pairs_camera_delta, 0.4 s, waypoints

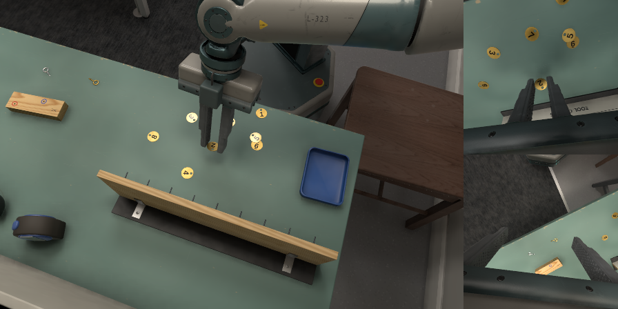R -290 -352 578, -1 39 92, 58 75 -31, 128. L -35 -24 624, -11 66 74, 92 35 -17, 24. Camera 620, 1 -39 -92

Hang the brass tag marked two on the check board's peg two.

R: position x=+0 y=+1 z=+0 rotation rx=+0.0 ry=+0.1 rz=+0.0 | L: position x=-32 y=+19 z=-44 rotation rx=-25.2 ry=-4.4 rz=+5.7 grip=-3
